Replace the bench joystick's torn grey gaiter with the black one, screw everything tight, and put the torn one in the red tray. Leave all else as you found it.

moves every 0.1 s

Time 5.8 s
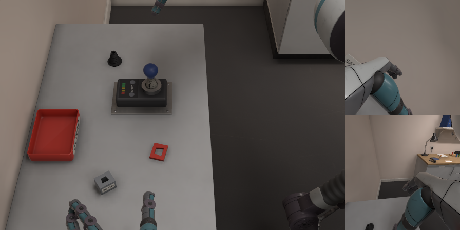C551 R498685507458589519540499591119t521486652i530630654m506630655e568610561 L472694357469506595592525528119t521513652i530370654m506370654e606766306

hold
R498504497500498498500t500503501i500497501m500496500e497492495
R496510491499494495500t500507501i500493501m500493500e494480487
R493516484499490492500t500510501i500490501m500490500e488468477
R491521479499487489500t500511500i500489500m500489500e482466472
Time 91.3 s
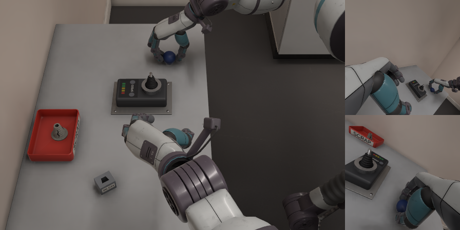C551 R499754521500600500401500512035t521531653i530586654m506587654e631713563 L498686396527564572594500465060t522482653i530402654m506402654e568662249

R500494500500499500500m500495499
R500488500t501512498i500491499
R500479500
R499471500t501513497e494496504
R498461499500499500500i499491498
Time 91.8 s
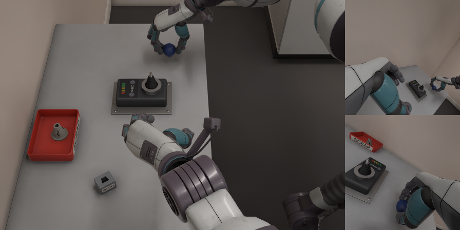C551 R498744521500600500401500511035t521531653i530586655m506586655e630711564 L498686396527564572594500465060t522482653i530402654m506402654e568662249

R498455495t502514497
R496454489500498500500t502516496i499490497m500495498
R494458482t502517496i500489497m500494498
R490466472500498499500
R487476464
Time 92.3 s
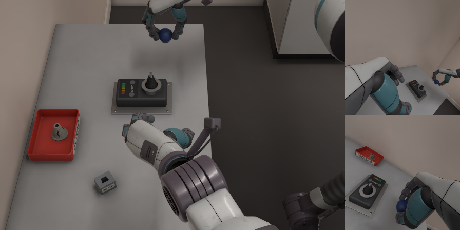C551 R495723512500600500400500508034t521531653i530585654m505586654e617703569 L498686396527564572594500465060t522482653i530402654m506402654e568662249

R485488458500498500500
R484496455
R485501455
R486502458499499500500
R488504464499498500500
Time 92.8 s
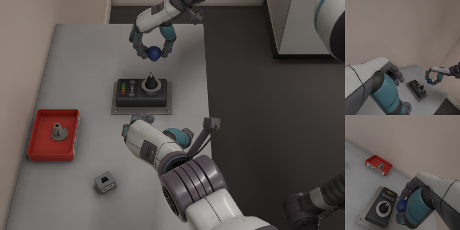C551 R487722490500600501400500506034t521531653i530585654m505586654e592679576 L498686396527564572594500465060t522482653i530402654m506402654e568662249

R490506471
R494508481
R497510489499499500500
hold
R500502500
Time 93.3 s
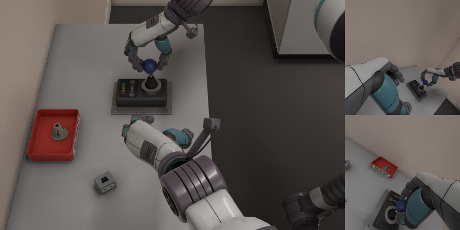C551 R485726482501600501400501505034t521531653i530585654m505586654e580660575 L498686396527564572594500465060t522482653i530402654m506402654e568662249

R500500500
hold
hold
hold
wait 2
R499499500
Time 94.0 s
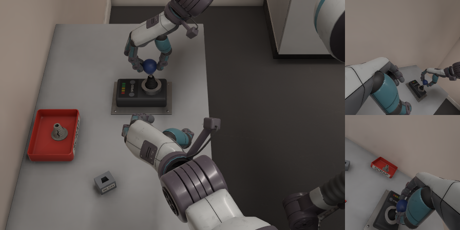C551 R485726482500600500400500505034t521531653i530585654m505586654e580661575 L498686396527564572594500465060t522482653i530402654m506402654e568662249

hold
hold
hold
R502501500
R503502500
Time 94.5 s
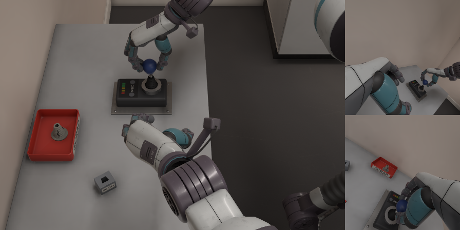C551 R485726482500600500400500505034t521531653i530585654m505586654e580661575 L498686396527564572594500465060t522482653i530402654m506402654e568662249

R503502499
R501503499
R500504500
R500504500
R500504500
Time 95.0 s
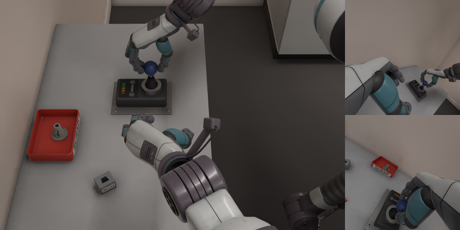C551 R485727482500600500400500505034t521531653i530585654m505586654e580661575 L498686396527564572594500465060t522482653i530402654m506402654e568662249

R500504500
R500503500
R500502500500501500500
R500501500500509500500
R500501500500518500500e475465493
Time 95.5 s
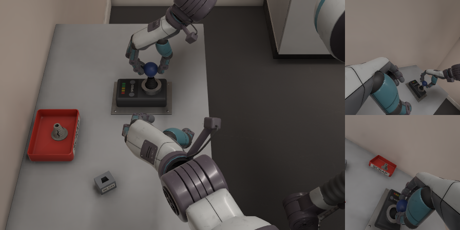C551 R485729482500600500401500513034t521531653i530585654m506586654e578658575 L498686396527564572594500465060t522482653i530402654m506402654e568662249

R499501500500526500500
R499501500500532500500
R499501500501539499500e439441465
R498501500501544499500
R498501500501547499500
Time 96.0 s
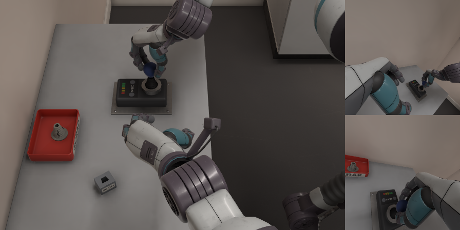C551 R485729482500600499430500571034t521531653i530585654m505586654e553632562 L498686396527564572594500465060t522482653i530402654m506402654e568662249

R498501500501549499500
R499500500501548499500e453482459
R499499500501546499500t504517496
R499498500501540499500
R499498500501531499500e483500485
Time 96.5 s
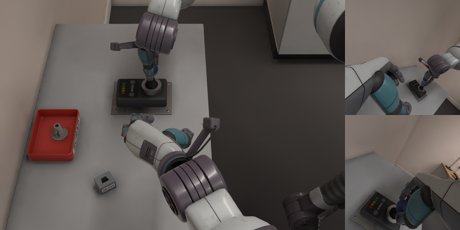C551 R485729481499600500501500600034t521531653i530585654m505586654e532623544 L497686396527564572594500465060t522482653i530402654m506402654e568662249

R500498500500519499500
R500498500500508499500
hold
hold
R499500501500497500500t502513497i499492498m501496498
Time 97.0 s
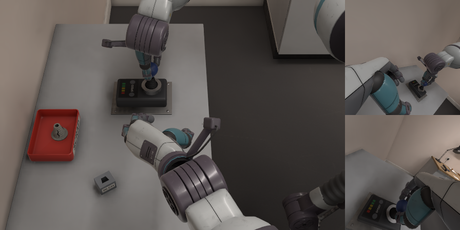C551 R485729481500600500512500599034t522531653i530586654m505586654e529624542 L498686396527564572594500465060t522482653i530402654m506402654e568662249

R499502503500494500500t500504499i500497499m500499499
R496501508500492500500t500499500i500501500m500501500
R493501513500492500500
R490501516500492500500t501502500m500502501
R489502518500492500500t501505499i500502500m500502500
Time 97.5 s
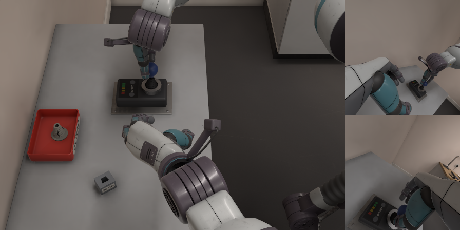C551 R481728485500600500499500600046t523520654i530586654m506587654e533624545 L498686395527564572594500465060t522482653i530402654m506402654e568662249

R491503520500492500500t500506499i500504500m500504500
R496502521500492500500t497504499i500507500m500507500
R503502520500491500500t495503499
R509502518501491500500t492503499i500504500
R515502512501491500500t489502499
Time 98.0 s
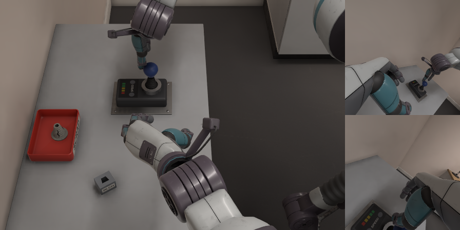C551 R480729495500600500485500599046t530527653i530594654m505594654e541627553 L497686396527564572594500465060t522482653i530402654m506402654e568662249

R519501504500491500500t486499499e520512518
R519501496500490500500t486493500
R517502489500490500500t488487501
R510502483501491500500t493483502
R503502480501491500500t499485502
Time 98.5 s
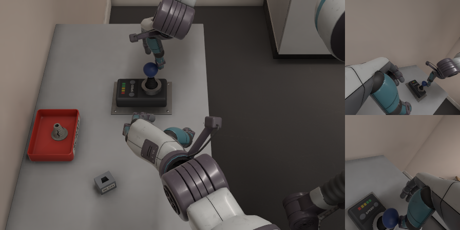C551 R488729493500600500472500596048t513525652i530594654m505594654e547630558 L498686396527564572594500465060t522482653i530402654m506402654e568662249

R495501480500491500500t503489501
R489501482500492500500t506493501
R484500488500492500500t508497501
R480500494500492500500t508501501
R479500501499492500500t508504500
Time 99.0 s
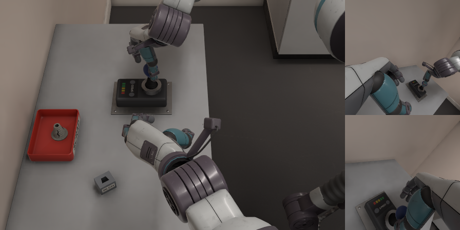C551 R480729485500600501456500590062t518511653i530594654m505594654e540625552 L498686396527564572594500465060t522482653i530402654m506402654e568662249

R481500508499492500500t507508500
R486500514500492500500t505511500e514510513
R491500518500492501500t501513500
R500501519500492501500t496514499
R507501518500492500500t493512499
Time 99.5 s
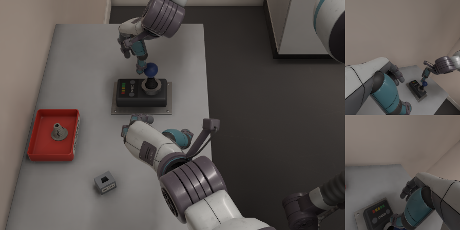C551 R475729492500600500444500583049t532525653i530594654m505594654e547629557 L497686396527564572594500465060t522482653i530402654m506402654e568662249

R515502513500491500500
R519502506500491500500t488500500
R520502498500491500500t487493500
R518502490500491500500t489486501
R513503484500491500500t493483502
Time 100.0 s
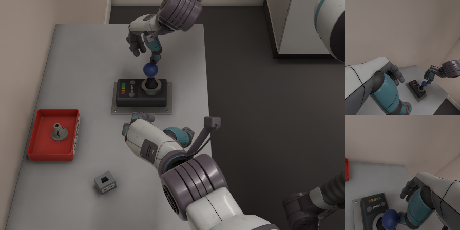C551 R483729493500600500433500574041t515532651i530594654m505594654e558636565 L498686396527564572594500465060t522482653i530402654m506402654e568662249

R507502480500491500500t499482502
R499501479500492500500t504485502
R491501480500492500500t508489501
R485501485500492500500t510495501
R481501491500492500500t510501501e491497495
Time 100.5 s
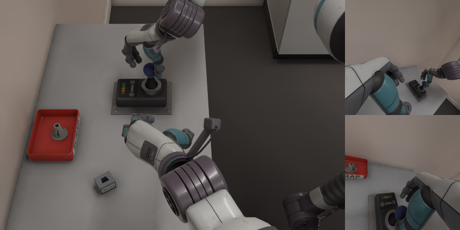C551 R480729483501600501422500563063t517510653i530594654m505594654e552631561 L498686396527564572594500465060t522482653i530402654m506402654e568662249

R480500499499493501500t509505501e499503500
R481501505499493501500t506510501
R485501512500492500500t502513500
R490501516500491500500t498515500
R498502519500492501500t494514499
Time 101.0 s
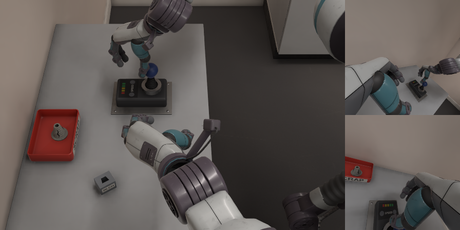C551 R472729486501600500414500551052t533521654i530594654m505594654e554633563 L497686395527564572594500465060t522482653i530402654m506402654e568662249

R506502519500491501500t491509499
R514502514500491500500t489503499
R519503507499491500500t487496500
R521503498499491500500t488489501
R520503491500491500500t492485502
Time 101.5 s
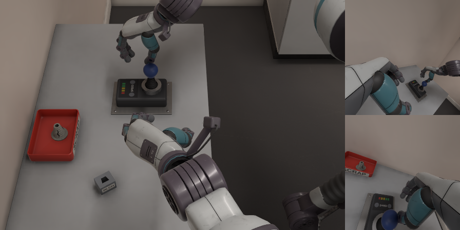C551 R478729491500600500408500539040t516533651i530594654m505594654e570647572 L498686396527564572594500465060t522482653i530402654m506402654e568662249

R515502484500491500500t497483502
R509501480500492500500t502485502
R501501478500492500500t507489502
R495501479500492500500t510494501
R488501483500492500500t511500501
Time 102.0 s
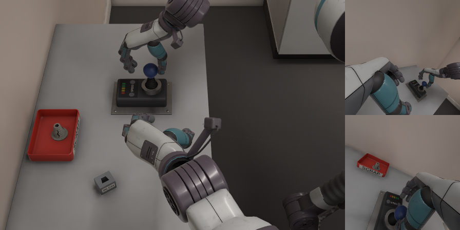C551 R480729481501600501403500524062t516511653i530594654m505594654e567643570 L498686396527564572594500465060t522482653i530402654m506402654e568662249

R483501489499492500500t510505500e486488492
R481500496499492501500t507509500
R481501504499492501500t503513500
R484501511500492501500t498515500
R489502516500492500500t494514499
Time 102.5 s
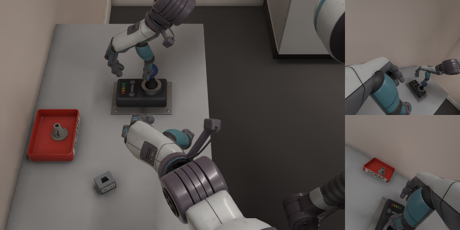C551 R472729480500600500401500512056t533518654i530594654m505594654e563640568 L498686395527564572594500465060t522482653i530402654m506402654e568662249

R497502519500492500500t492510499
R504502519500491500500t485503499
R509502517499491500500t487496500
R512503516499491500500t486490501
R514503516500491501500t491488502
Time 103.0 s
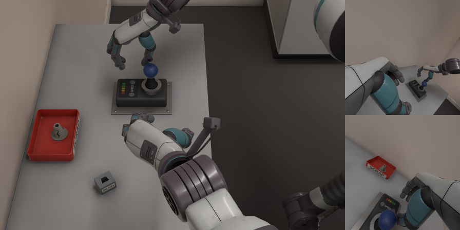C551 R474729490500600500400500496046t518527652i530594654m505594654e578657575 L498686396527564572594500465060t522482653i530402654m506402654e568662249

R517501514500491501500t498492501
R524501498500492500500t504496501
R530501480500493500500
R522499473500495500500e498494500
R510499478t502500500
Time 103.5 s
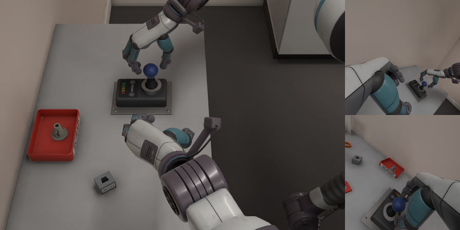C551 R485730486499600500401499484052t520521653i530594654m505594654e590677576 L498686396527564572594500465060t522482653i530402654m506402654e568662249

R502500488
R501501496500500499500
R500500500
hold
Rt500502500i500499500m500498500
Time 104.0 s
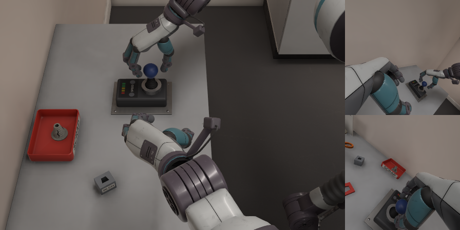C551 R486730483500600500401500484052t521522653i530594654m505594654e587672576 L498686396527564572594500465060t522482653i530402654m506402654e568662249

R500500499t500505500i500495500m500495500
hold
Rt500505500i500496500m500495500
Rt500504500i500496500m500495500
Rt500504500i500496500m500495500
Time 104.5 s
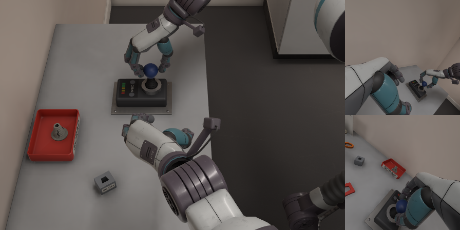C551 R485730483500600500401500484040t521528653i530588654m506587654e587672576 L498686396527564572594500465060t522482653i530402654m506402654e568662249

Rt500504500i500496500m500495500
Rt500505500i500501500m501500500
Rt500505498i500497499m500499499
Rt501516496i499490498m500495498
Rt502525493i499483496m500491497
Rt502527492i499482495m501490497
R500500500500501500500i500482495m501490497
